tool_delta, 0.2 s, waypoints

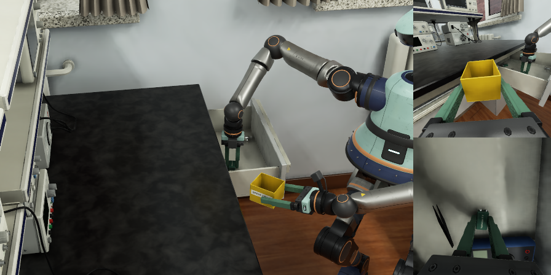R 94 1292 1810, 0 100 -1, 100 0 -7, 25. L 192 1102 1398, -83 21 52, 54 1 84, 70. Camera 1306, 0 54 84, 100 0 0

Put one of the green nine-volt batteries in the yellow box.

R496501469501500501476 L500500500500500500497
